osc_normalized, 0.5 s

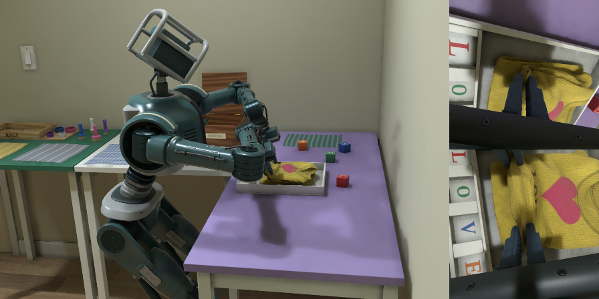R 354 113 840, 25 51 -82, 95 1 30, 8. L 358 227 838, 32 1 -95, 95 1 32, 7. Base. Camera 582 -1645 1497, -20 93 -31, 98 20 -5

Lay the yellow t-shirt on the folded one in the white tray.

[0.001, -0.002, -0.002, -0.007, 0.045, 0.065, 0.91, -0.034, 0.004, -0.003, -0.005, 0.039, 0.057, 0.87, 0.000, 0.000, 0.000]
